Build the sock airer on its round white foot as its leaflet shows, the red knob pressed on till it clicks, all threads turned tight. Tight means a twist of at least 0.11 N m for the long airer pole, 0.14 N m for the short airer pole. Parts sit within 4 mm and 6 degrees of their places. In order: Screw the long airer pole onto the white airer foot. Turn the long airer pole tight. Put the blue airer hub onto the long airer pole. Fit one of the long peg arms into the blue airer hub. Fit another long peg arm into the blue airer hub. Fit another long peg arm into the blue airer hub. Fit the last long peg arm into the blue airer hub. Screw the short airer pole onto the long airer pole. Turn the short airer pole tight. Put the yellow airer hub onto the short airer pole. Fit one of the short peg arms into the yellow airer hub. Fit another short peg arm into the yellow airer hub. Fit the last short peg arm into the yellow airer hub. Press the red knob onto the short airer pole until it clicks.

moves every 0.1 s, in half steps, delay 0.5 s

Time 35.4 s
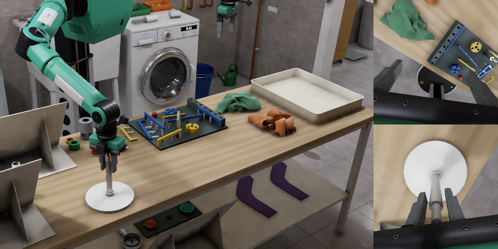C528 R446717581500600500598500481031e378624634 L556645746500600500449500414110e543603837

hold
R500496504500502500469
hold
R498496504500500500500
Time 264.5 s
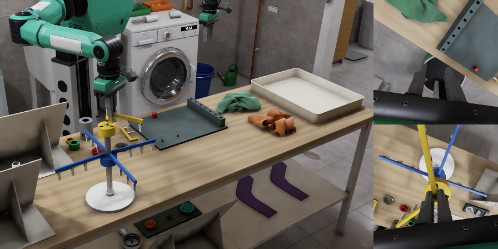C528 R452662580501600499458500409007e374610634 L538659768500600500449500414031e542613860

R498508504498498500500
R498506504
R498506504
R498508504
R498510504
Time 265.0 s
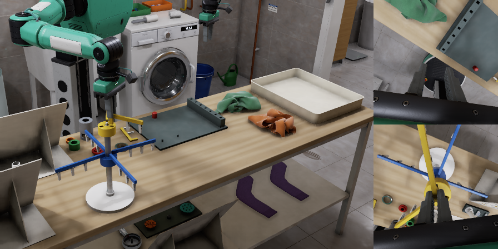C528 R451664580501600500459500409007e374611634 L538659768500600500448500414031e542613860

R498496504
hold
hold
hold
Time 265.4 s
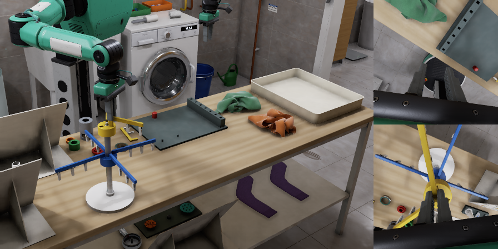C528 R451667580502600499460499408007e374611634 L538659768500600500449500414031e542613860

hold
hold
R496480504
R496464504
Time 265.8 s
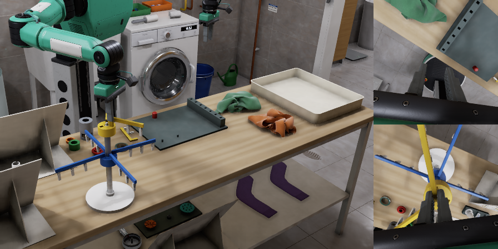C528 R451666580502600499460499408007e374611634 L538659768500600500449500414031e542613860

R498468504
R500480504
hold
R500494502
hold
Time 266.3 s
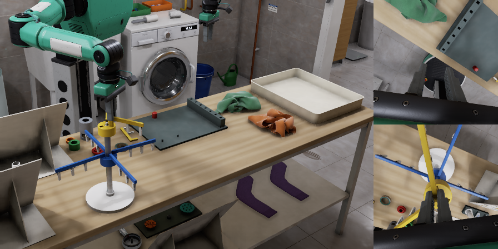C528 R451664580501600499460500408007e373610634 L538659768500600500449500414031e542613860

R498496504500500500500
R498498504
R500502504
R500506502
